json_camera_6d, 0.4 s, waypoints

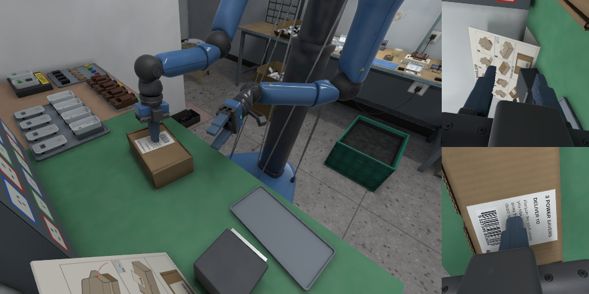R -225 -31 688, -9 85 51, -78 26 -57, 0. L -18 -24 577, -53 71 -46, 15 61 78, 52. Base. Camera 542, 6 -74 -67
{"right": {"position": [-0.225, -0.031, 0.688], "rotation": [0.624, 0.447, -0.640, -0.776, 0.264, -0.572], "gripper": 0.000}, "left": {"position": [-0.018, -0.024, 0.577], "rotation": [-0.835, -0.344, 0.428, 0.145, 0.614, 0.776], "gripper": 0.052}, "base": [0.000, 0.000, 0.000]}

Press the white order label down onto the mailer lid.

{"right": {"position": [-0.226, -0.033, 0.686], "rotation": [0.624, 0.446, -0.641, -0.777, 0.268, -0.569], "gripper": 0.000}, "left": {"position": [-0.020, -0.023, 0.577], "rotation": [-0.835, -0.344, 0.428, 0.145, 0.613, 0.776], "gripper": 0.070}, "base": [0.000, 0.000, 0.000]}
